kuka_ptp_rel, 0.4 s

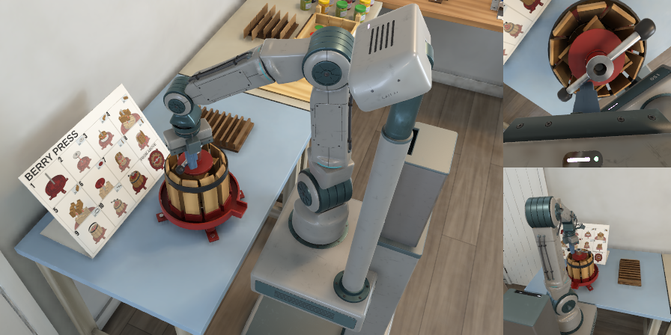R joints 40 -2 51 123 1 59 50, 398 70 233, -1 0 -100, -64 -77 1, 0. Torso joints 456. Base. Camera -96 795 1146, 28 -62 -73, -91 -40 0

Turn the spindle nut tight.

PTP_REL {A1 0.39, A2 -4.93, A3 -2.75, A4 -1.96, A5 3.81, A6 5.55, A7 -4.33}
GRIP(28.0)
SET_base({forward 0.2, left 0.0, turn_left 0.05})
